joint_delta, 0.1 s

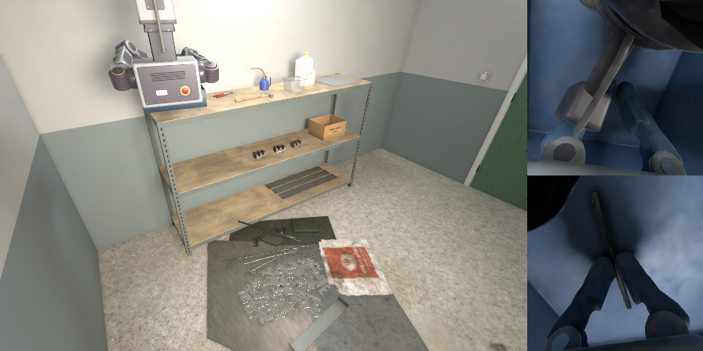R joints 108 -13 26 60 30 -45 -91, 483 -51 1213, 0 0 -100, 100 0 0, 3. L joints 118 -5 34 68 24 -47 -88, 483 29 1286, 0 -21 -98, -100 0 0, 0. Torso joints 817. Base. Camera -1477 31 1770, 79 -29 -53, -35 -94 -1

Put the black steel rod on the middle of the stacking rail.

R498499498499499498498497 L501500501501500500500501
